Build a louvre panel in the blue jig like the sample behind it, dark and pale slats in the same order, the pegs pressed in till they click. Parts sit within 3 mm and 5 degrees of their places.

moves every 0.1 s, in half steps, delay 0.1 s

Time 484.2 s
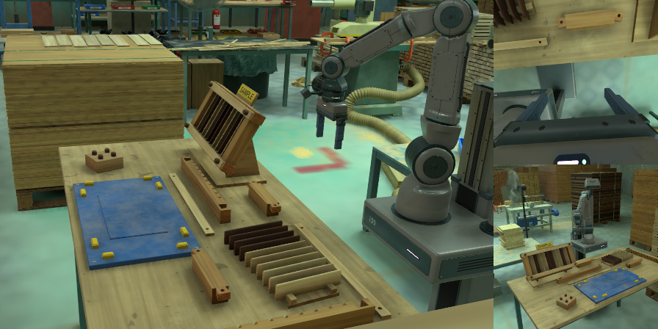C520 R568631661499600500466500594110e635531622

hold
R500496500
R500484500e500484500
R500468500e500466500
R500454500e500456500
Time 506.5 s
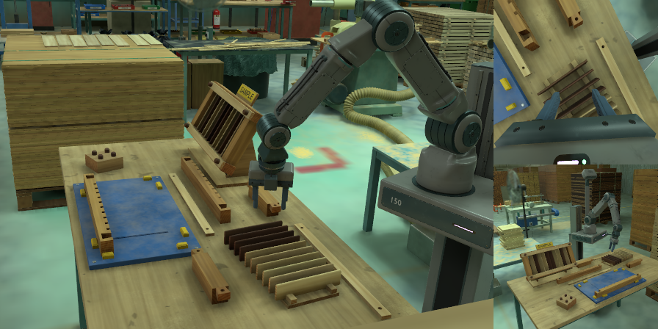C520 R522654586501597526600500498062e582534573

B500500587
B500500589
B500500590
B500500590
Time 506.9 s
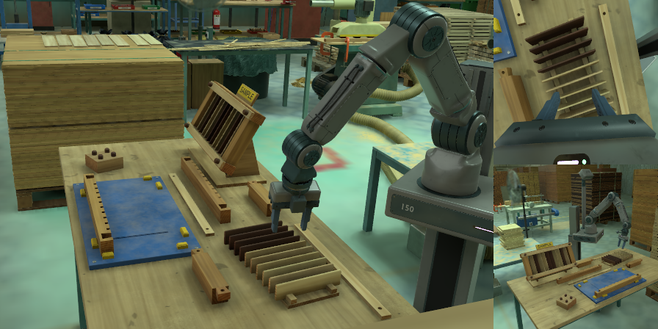C520 R534654555494597525597500523062e595534557

B500500590
B500500589
B499500588
B499500587
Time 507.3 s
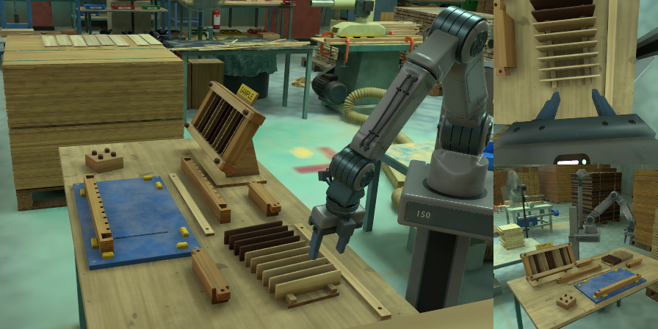C520 R554654527488597523588500548062e613534545

B500500586
B501500584
B500500581
B500500578
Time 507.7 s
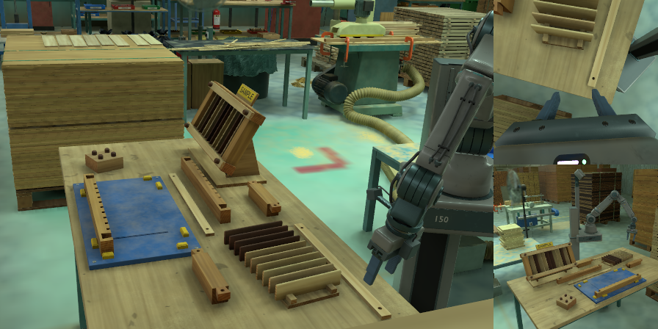C520 R580654506483597519573500568062e632534537

B500500574
B500500571
R500500500 B500500567
B500500562
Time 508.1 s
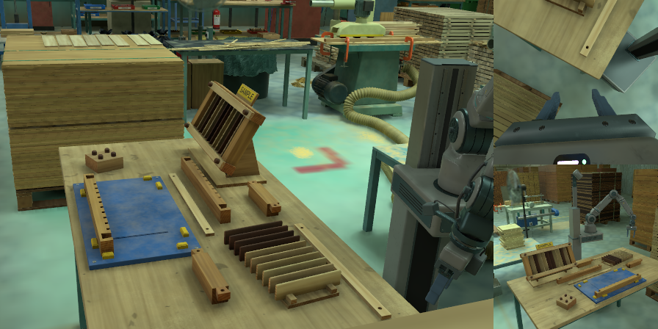C520 R606654493479597515557500582062e650534535

B500500557
B500500552
R498500501 B500500548
B500500542
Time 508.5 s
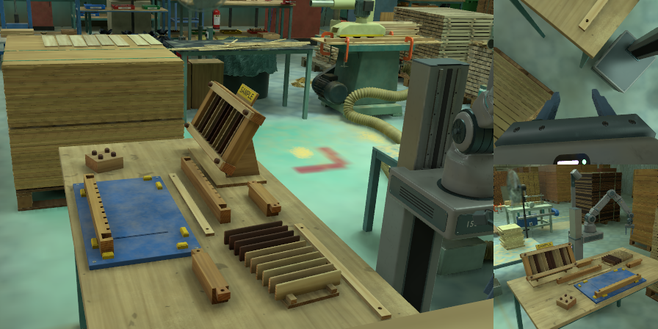C520 R628654487476597511542500591062e664533536

B500500537
B500500531
B500500525
B500500519
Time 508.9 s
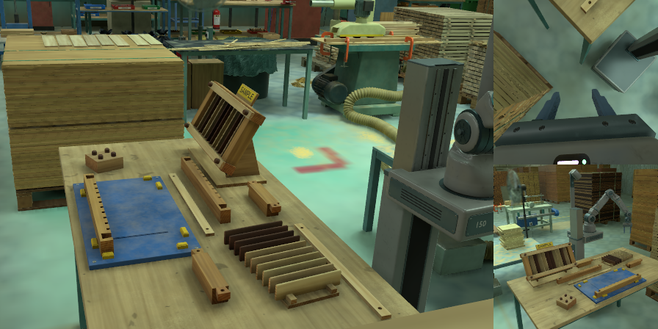C520 R643654485475597508531500595062e673533538

R497500499 B500500513
B500500507
B498500502
B493500499
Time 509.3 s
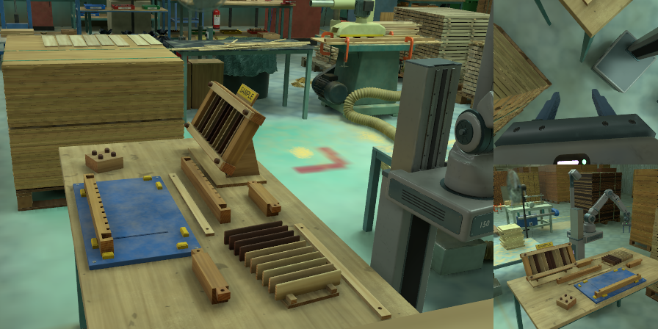C520 R648654485475597507527500596062e676534539

B486500499
B478500499
B470500500
B463500500
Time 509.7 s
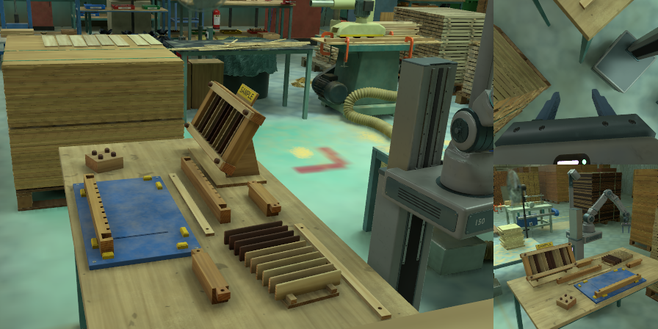C520 R646654489475597508528500596062e674534543

B456500501
B450500501
B445500501
B440500500
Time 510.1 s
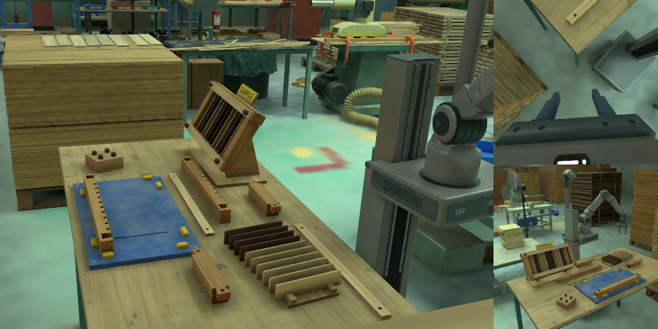C520 R637654505475597508527500596062e665534559

B436500500
B432500500
B430500501
B427500501
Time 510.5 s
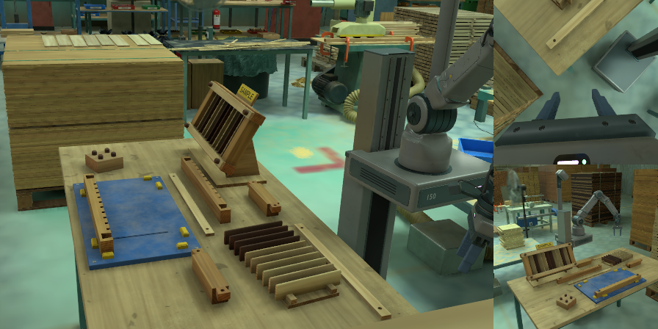C520 R625654529475597507527500596062e653534583

B426500501
B426500501
B426500501
B427500500
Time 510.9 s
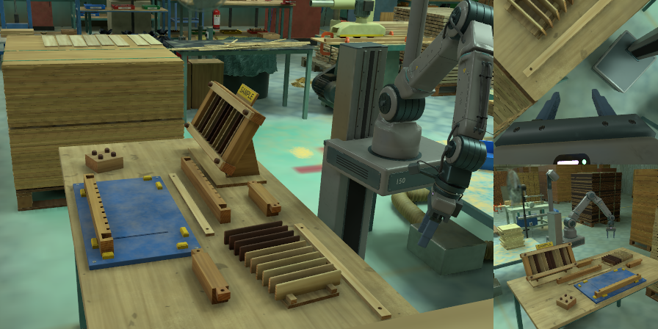C520 R611654556475597507527500596062e639534610

B429500500
B433500500
B436500501
B440500501
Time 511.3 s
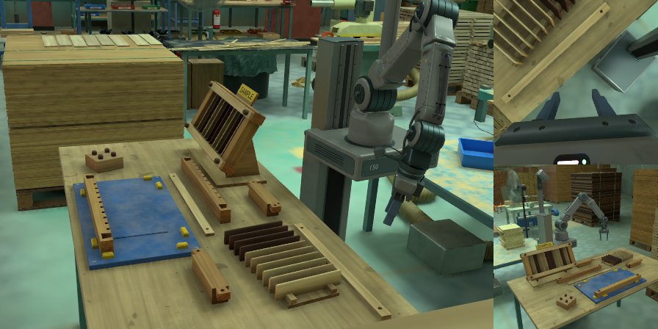C520 R596654582475597507527500596062e624534636

B445500500
R500500500 B451500500
B457500500
B464500500
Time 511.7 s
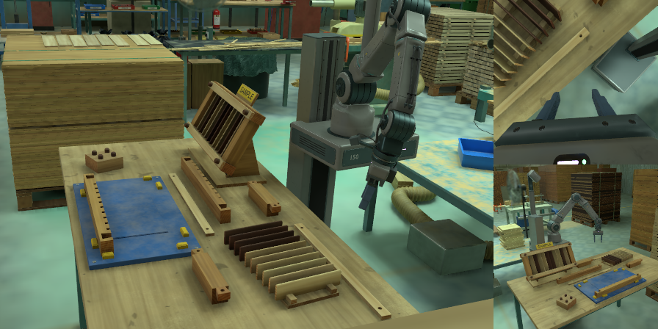C520 R585654603475597507527500596062e613533657

B471500500
B478500500
B486500500
B494500500
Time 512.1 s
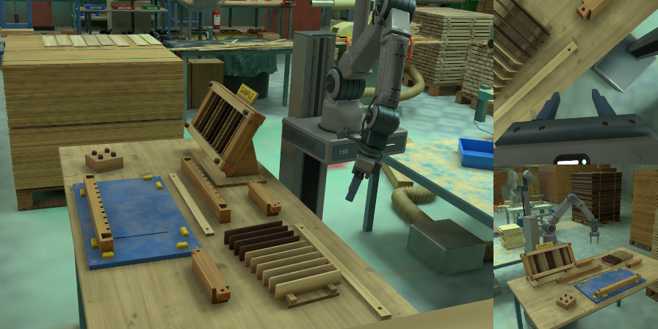C520 R579654615475597507527500596062e607533669

B499500496
B500500488
B500500475
B500500463
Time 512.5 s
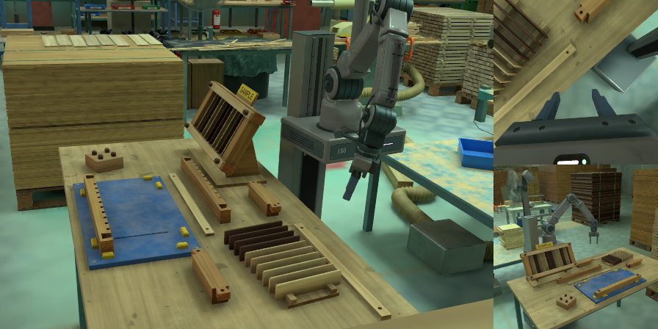C520 R578654616475597508528500596062e606533670

R497500499 B500500453
R497500499 B500500445
B500500438
R498500501 B500500431
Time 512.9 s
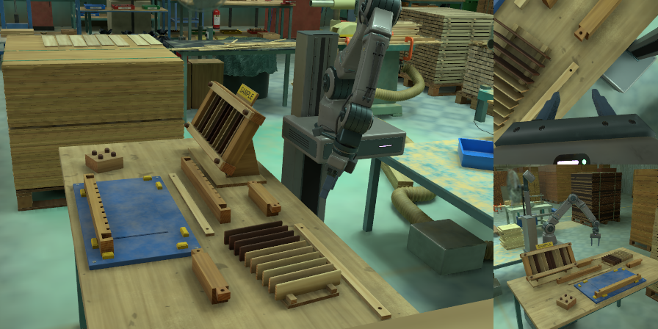C520 R560654618476597511540500592062e595534667

B500500425
B500500421
R498500501500502500500 B500500418
B500500417
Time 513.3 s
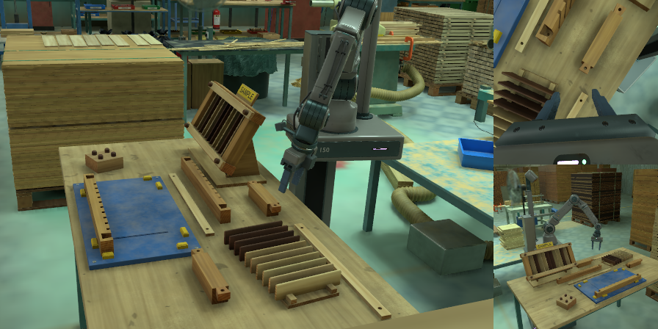C520 R533654625479597515558500581062e578534666

B500500417
B500500419
B500500422
B500500426
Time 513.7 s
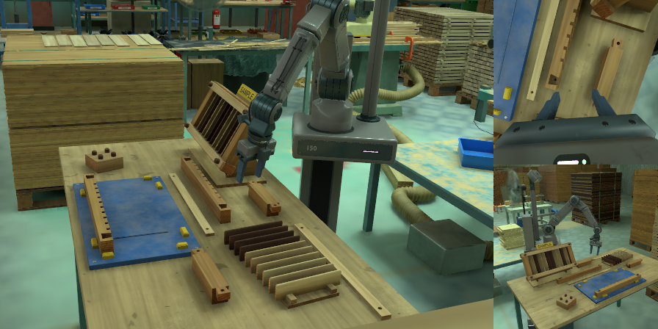C520 R505654640483597520576500564062e558534669

B500500433
B500500441
R502500499 B500500450
B500500459
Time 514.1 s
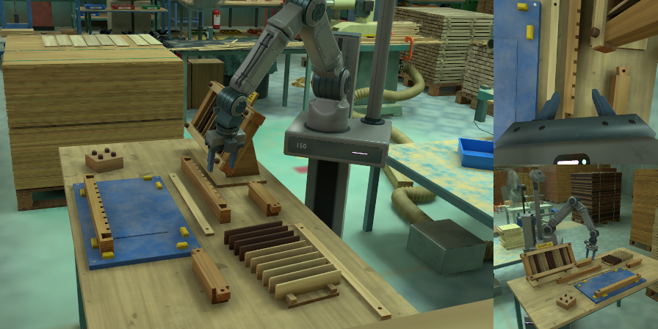C520 R485654658488597523588500548062e543534676

R502500499 B500500469
B500500480
B500500491
R501498497498498501500
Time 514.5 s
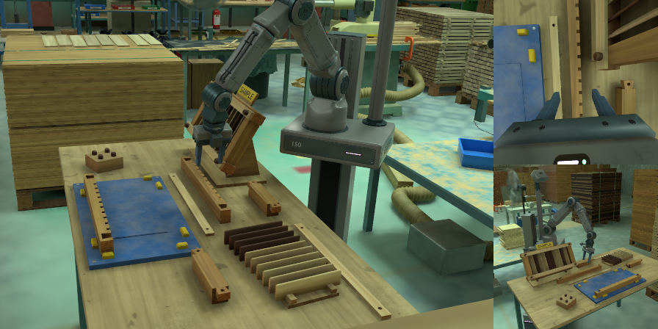C520 R477654667490597524592500539062e536534680

hold
R502500499500500500500
hold
R500500500
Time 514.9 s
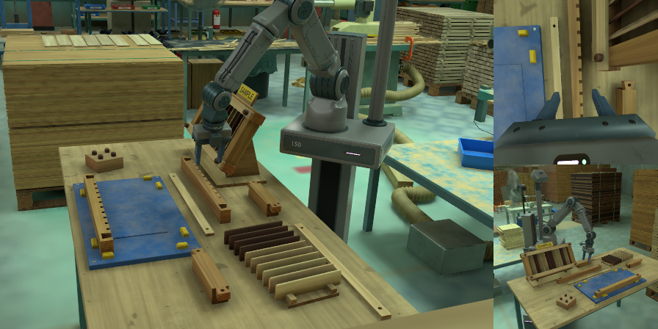C520 R477654667490597523592500539062e536533680

hold
hold
R499518503500502500500
R499540507
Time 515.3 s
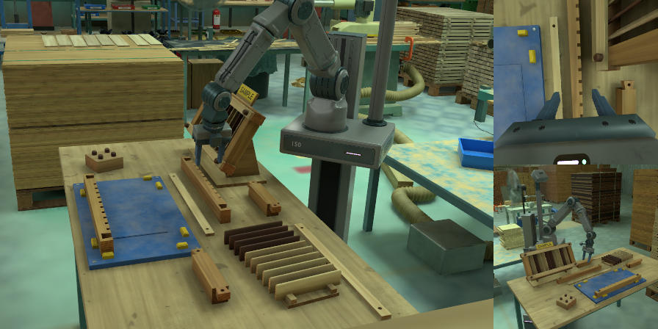C520 R477654667490597524592500539062e536533680

R497558512500504500500
R497564512498504501500
R498562510498504501500
R499556507
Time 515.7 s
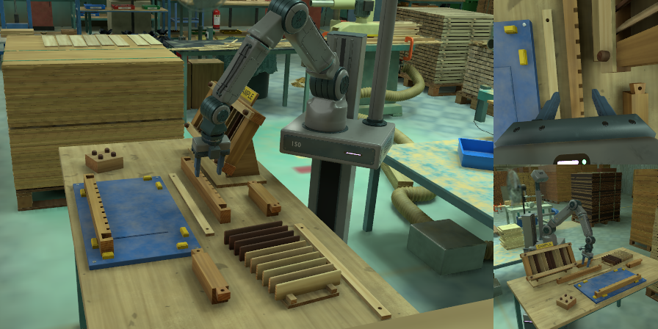C520 R476666670490597523593500537062e532539676

R499550503
R499544503
R500538500
R500534500
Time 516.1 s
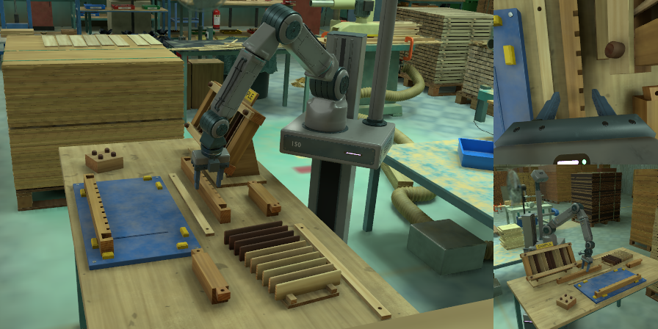C520 R476676670490597523593500536062e528546673

R502522499
hold
hold
R500498500
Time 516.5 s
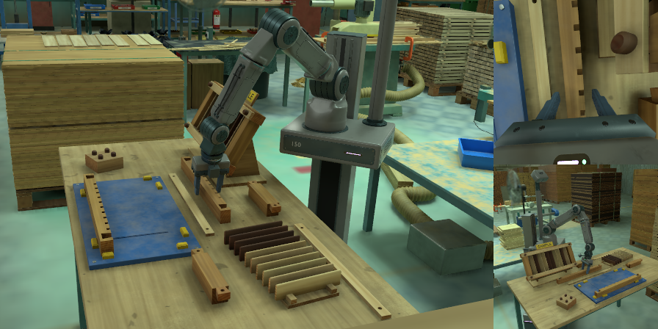C520 R476680670490597523593501536062e526550671

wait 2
R500500500500500500460
R500500500500500500460
R500500500500500500460
R500500500500500500467
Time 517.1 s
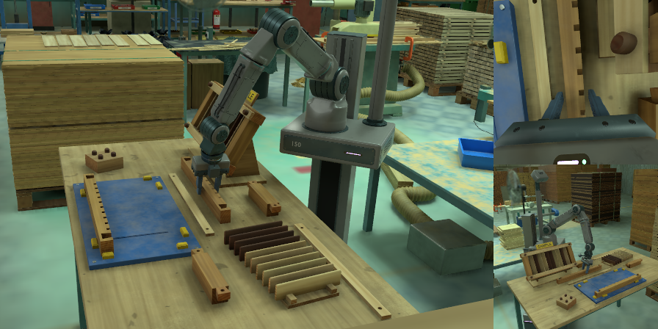C520 R476680670490597523593501536032e526550671

hold
hold
R500488500
R500468500
R497444495500494500500
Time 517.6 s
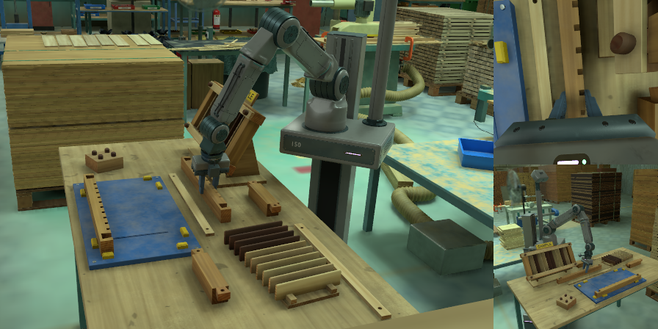C520 R476679670491597523593500536032e526549671

R496428487503480501500
R491432473503464501500
R489450463502450499500e513468523
R485464456500442500500
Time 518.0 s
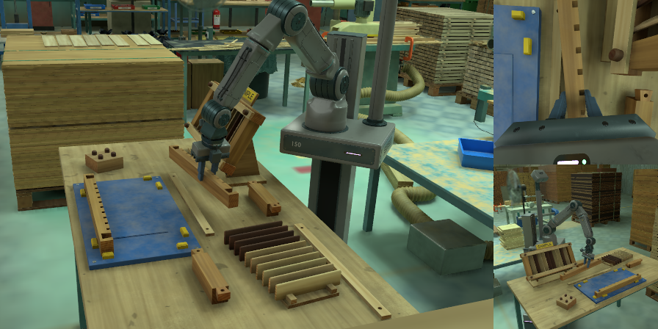C520 R475666666486597521585500553032e531541675

R483470455500440500500
R485470452500438500500
R485470452500438500500
R484472454501440502500
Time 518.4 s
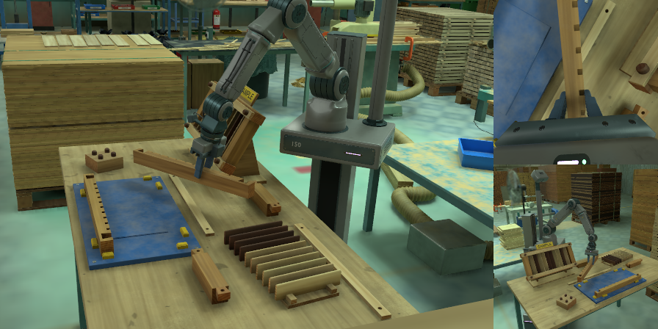C520 R472660656479597513552500586032e531537680

R485474456501440502500
R484474459500438500500
R483476464500438500500
R479478470500438500500
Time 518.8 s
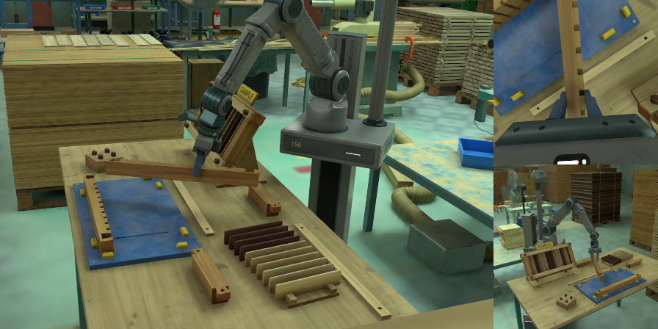C520 R468655647475597502508500600032e529534685

R481480474501438502500
R477482480499438503500
R475484485498438501500
R473488491500438500500e447512559
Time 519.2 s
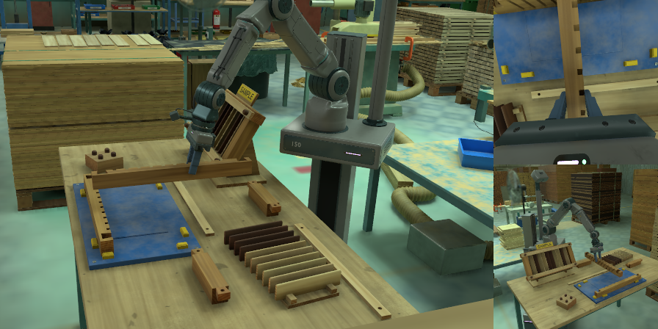C520 R464651642477597491461500592032e522534693

R471490494498438501500e445518560
R469490500498438501500e448522558
R469492504498438501500e450526558
R467494509498438501500e450532558
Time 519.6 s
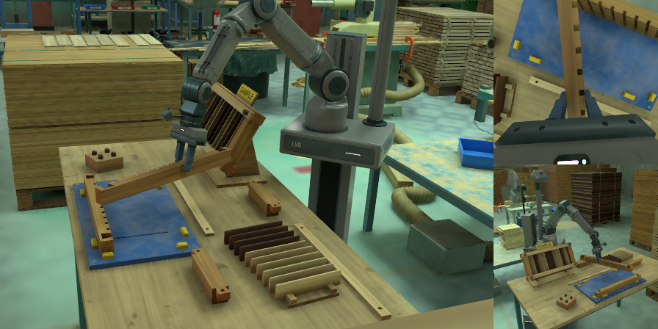C520 R458649641484597482424500565032e510538705

R465498515498438501500e450538558
R464498517496438502500e451542555
R462498518496440502500e456546550
R462498518498440501500e458552542
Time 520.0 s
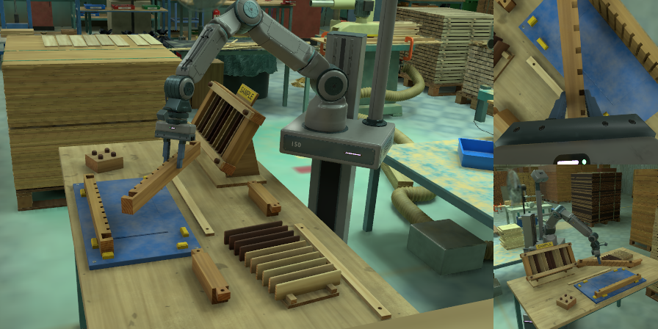C520 R450649644495597476403500523032e499546718

R463500520498438501500e461554534
R467506518496442502500e466554526
R470520517496450502500e470554517
R479534512498464501500e474552506
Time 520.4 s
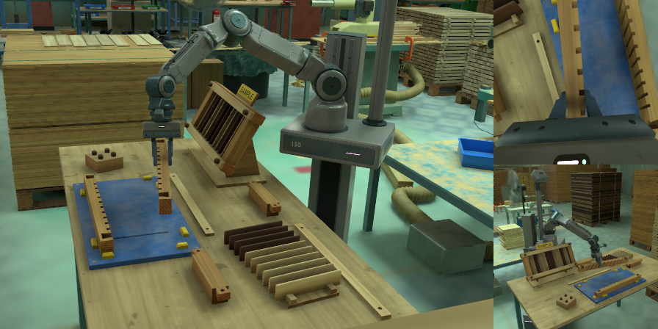C520 R443651649505597476402500478032e491558725

R488542508498480501500e482538500
R497534504498492501500
hold
R502500499
